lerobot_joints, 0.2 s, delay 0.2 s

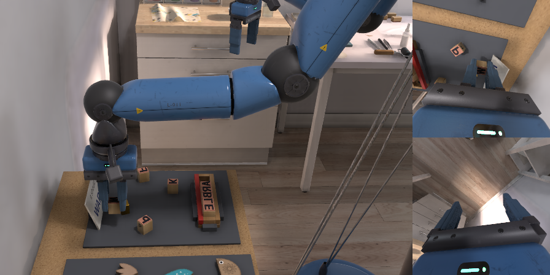R joints -9 16 97 0 -113 9, 514 -143 201, 0 0 -100, 0 100 0, 94. L joints 34 19 67 0 -86 -88, 468 476 62, 0 0 -100, 81 59 0, 23. Torso joints 817. Base. Camera -35 998 651, 43 -74 -52, -85 -52 4
{"right_j1.pos": -9.5, "right_j2.pos": 15.6, "right_j3.pos": 97.1, "right_j4.pos": 0.0, "right_j5.pos": -112.7, "right_j6.pos": 9.5, "right_grip.pos": 100, "left_j1.pos": 34.0, "left_j2.pos": 19.0, "left_j3.pos": 67.0, "left_j4.pos": 0.3, "left_j5.pos": -86.0, "left_j6.pos": -88.1, "left_grip.pos": 24, "t1.pos": 816.8, "forward.pos": 0.0, "left.pos": 0.0, "turn_left.pos": 0.0}

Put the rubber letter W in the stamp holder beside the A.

{"right_j1.pos": -9.4, "right_j2.pos": 15.6, "right_j3.pos": 97.2, "right_j4.pos": 0.0, "right_j5.pos": -112.8, "right_j6.pos": 9.5, "right_grip.pos": 100, "left_j1.pos": 31.3, "left_j2.pos": 13.0, "left_j3.pos": 78.0, "left_j4.pos": 0.2, "left_j5.pos": -90.8, "left_j6.pos": -55.7, "left_grip.pos": 0, "t1.pos": 816.8, "forward.pos": 0.1, "left.pos": -0.1, "turn_left.pos": 0.0}
